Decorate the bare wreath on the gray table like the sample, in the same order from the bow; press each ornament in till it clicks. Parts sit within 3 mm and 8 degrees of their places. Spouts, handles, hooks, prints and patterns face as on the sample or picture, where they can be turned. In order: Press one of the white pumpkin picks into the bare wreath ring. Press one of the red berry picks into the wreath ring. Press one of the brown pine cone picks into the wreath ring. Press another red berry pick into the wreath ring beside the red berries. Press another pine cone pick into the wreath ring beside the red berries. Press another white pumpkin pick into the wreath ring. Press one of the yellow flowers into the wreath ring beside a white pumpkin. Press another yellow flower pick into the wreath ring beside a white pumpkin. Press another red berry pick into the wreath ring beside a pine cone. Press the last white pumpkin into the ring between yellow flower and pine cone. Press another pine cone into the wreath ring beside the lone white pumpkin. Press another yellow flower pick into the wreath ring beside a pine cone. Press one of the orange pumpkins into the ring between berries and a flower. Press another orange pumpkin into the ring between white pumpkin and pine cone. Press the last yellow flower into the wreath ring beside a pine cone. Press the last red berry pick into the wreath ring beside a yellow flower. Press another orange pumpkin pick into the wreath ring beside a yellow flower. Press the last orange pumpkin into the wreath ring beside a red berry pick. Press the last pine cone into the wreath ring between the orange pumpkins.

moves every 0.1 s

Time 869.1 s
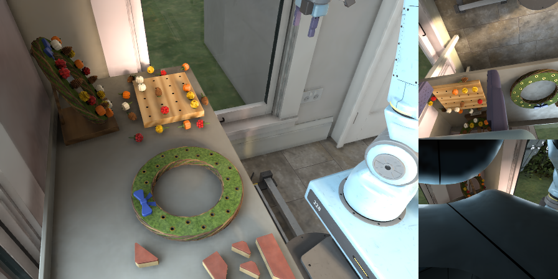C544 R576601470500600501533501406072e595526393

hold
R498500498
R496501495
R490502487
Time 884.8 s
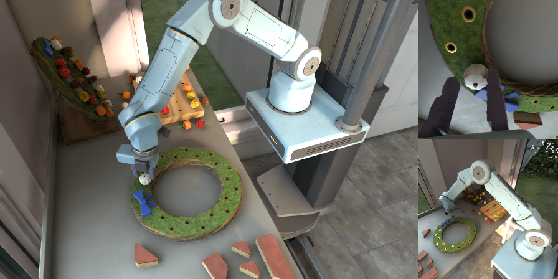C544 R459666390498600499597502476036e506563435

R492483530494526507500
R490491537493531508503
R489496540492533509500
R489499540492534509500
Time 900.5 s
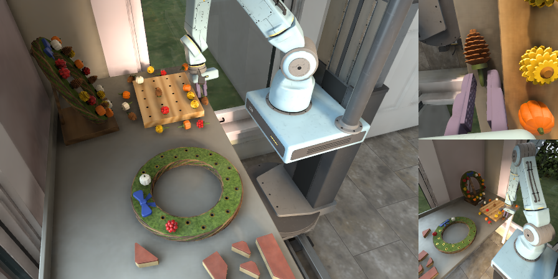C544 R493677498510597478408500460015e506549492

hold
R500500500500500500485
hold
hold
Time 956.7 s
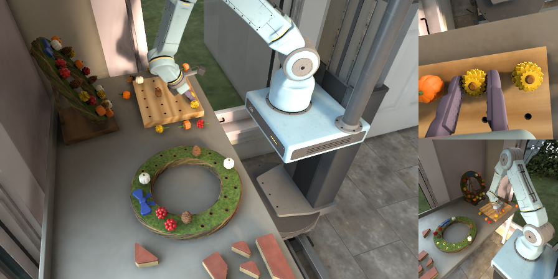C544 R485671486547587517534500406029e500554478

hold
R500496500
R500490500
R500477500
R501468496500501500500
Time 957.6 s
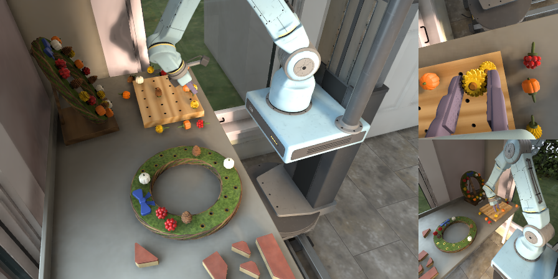C544 R489654471547587514528500404029e512543472

R515495442500507499500
R515497442500507500500
R516499441500508500500
R516501441499508500500
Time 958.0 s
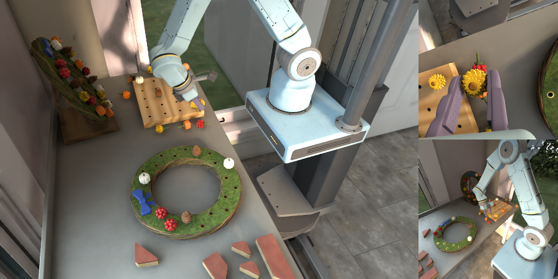C544 R496653446549587509517501401029e516543462

R515504440499507500500
R515506442500507500500
R515509441500508500500
R514511444499508500500
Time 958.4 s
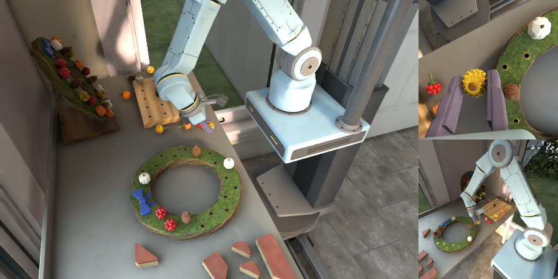C544 R502655420549587504506501400029e516546450

R512515454499506500500
R509518465500504500500
R504516480
R501510493500501500500
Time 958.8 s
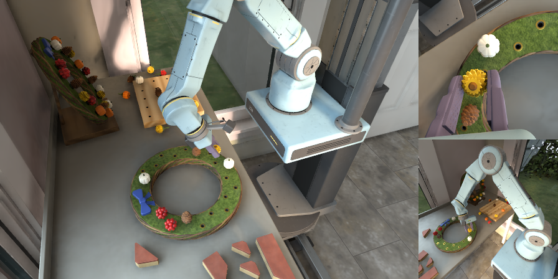C544 R506662404550587500500501400029e514552440

R500505499
hold
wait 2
R499501501
R499503502
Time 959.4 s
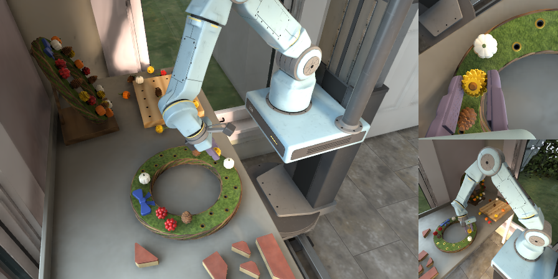C544 R506663404550587500499500400029e513553440

R499505502
R499506501
R500506500
R500506500
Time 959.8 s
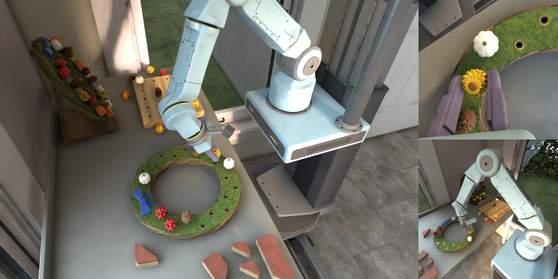C544 R506666404550587500499500400029e512554439

R500505500
R500505500
R500506500
R500506500
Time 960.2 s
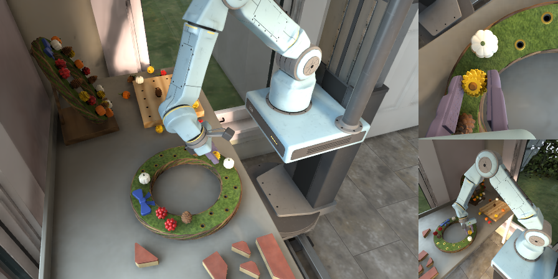C544 R506668404550587500499500400029e511556439

R500506500
R500506500
R500506500
R500505500
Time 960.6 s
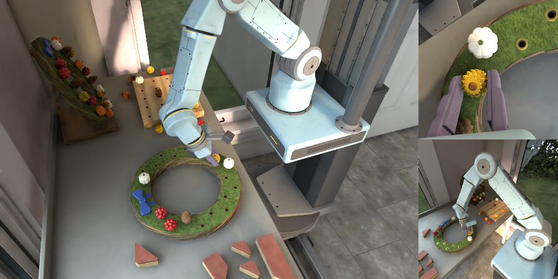C544 R506671404550587500499501400029e509557438

R500505500
R500507500
R500509500
R499500500
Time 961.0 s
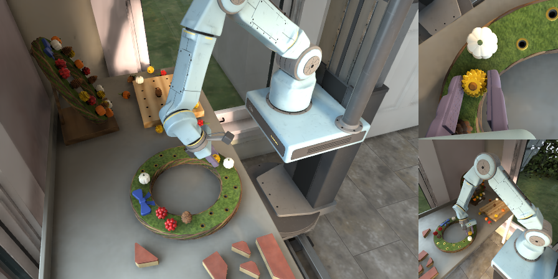C544 R506671404550587500499501400029e509558437

hold
hold
R501500500
hold
hold
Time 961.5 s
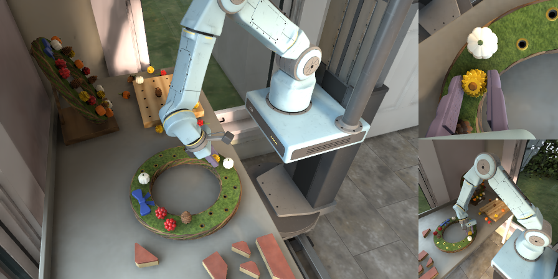C544 R506671404550587500499500400029e509558438

R500500500500500500510
R500501500500500500507
hold
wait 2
R500499500
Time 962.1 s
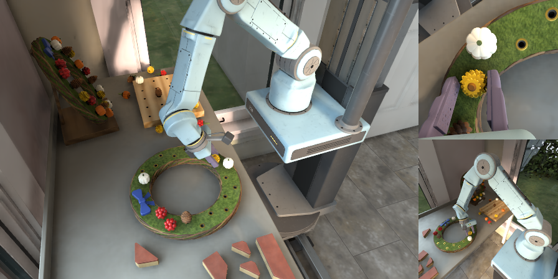C544 R506671404550587500499500400036e509558438

R500498499500500500503
R500496498
R500493499
R498486506500499500500
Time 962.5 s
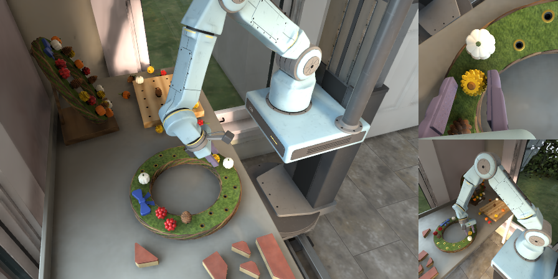C544 R506670404550587500499500400039e510557438

R495477516500498500500
R489476532500496500500
R483480548500493500500
R479486557500491500500
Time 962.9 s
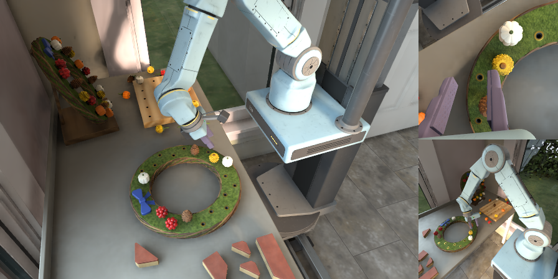C544 R501660417549587503505500400039e513549447

R480491558500491500500
R480494559500491500500
R479496560500490499500
R480500560501490499500
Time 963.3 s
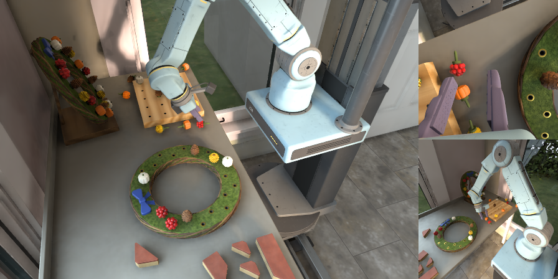C544 R494657440549587508517499402039e511546460

R480503560501491500500
R483506555500492500500
R487510545500493500500
R492512531501495500500
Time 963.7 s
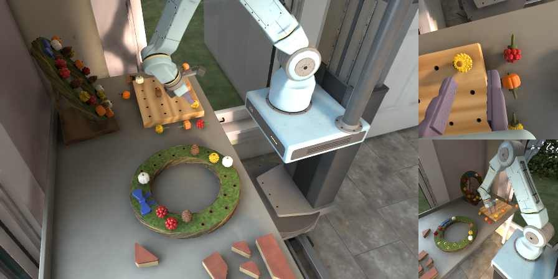C544 R486660467548587515531499405039e507548469

R497510515
R500506505
hold
hold
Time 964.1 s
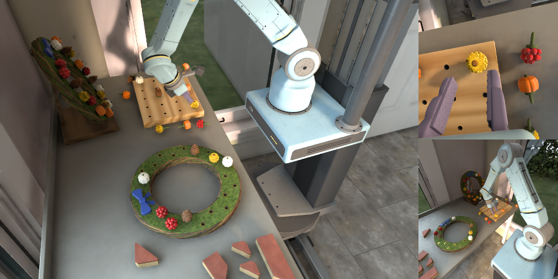C544 R485662471547586517533500406039e505550470

R501502499
R504508500500499501500
R508514502
R509516503
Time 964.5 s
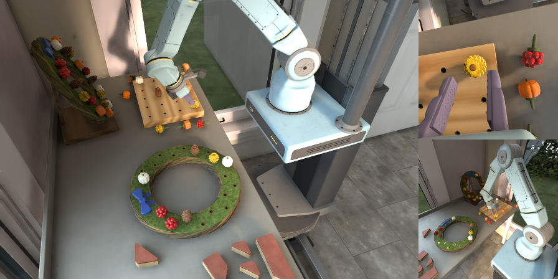C544 R487665471547587517534501406039e504551470

R508515503
R506512502
R505509502
R502505502
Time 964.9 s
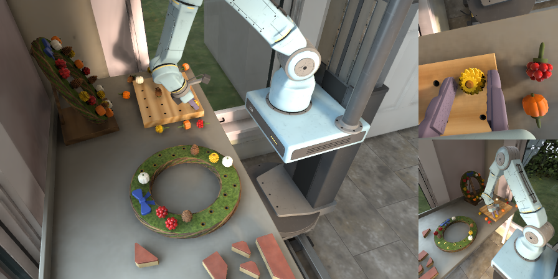C544 R490671472547587517534500406039e502553470

R500502502
R500500502
R500500501500500500461
hold
